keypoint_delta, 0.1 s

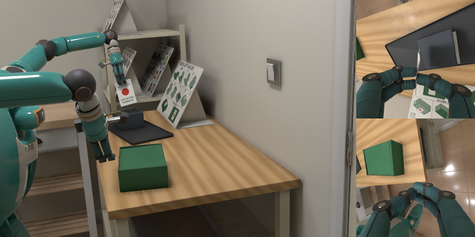R -205 354 1049, 9 87 49, 10 48 -87, 0, tips 0 -6 145, 12 3 146, -12 4 146. L -274 327 1947, 21 92 -33, -3 34 94, 0, tips 0 8 129, 12 -5 130, -12 -5 130. Base. Camera 539, -2 25 97, 100 6 0

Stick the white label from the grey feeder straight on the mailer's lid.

R527514542492493510492495511t500502499i500499499m500499499 L503500461515498503504501503t500494496i500504497m500505497 B500500500
